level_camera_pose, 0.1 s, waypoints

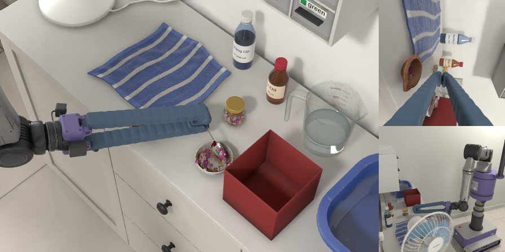R 5 1133 838, 94 19 27, 19 -98 3, 0. Camera 1191, -1 81 59, 100 1 0
R501783459594519527519402503000

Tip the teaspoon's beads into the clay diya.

R499781459594520529518402509000
